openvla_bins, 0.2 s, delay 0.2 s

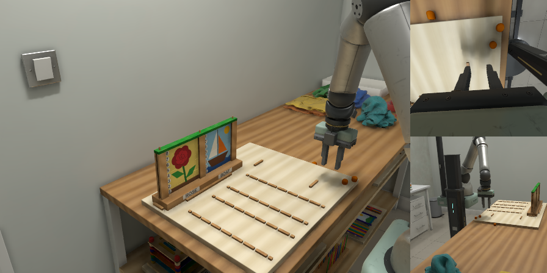R 391 83 1032, 2 92 40, 73 26 -63, 32. Base. Camera 593, -2 -92 -40

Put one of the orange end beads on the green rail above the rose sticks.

139 132 130 128 128 128 74 128 128 128
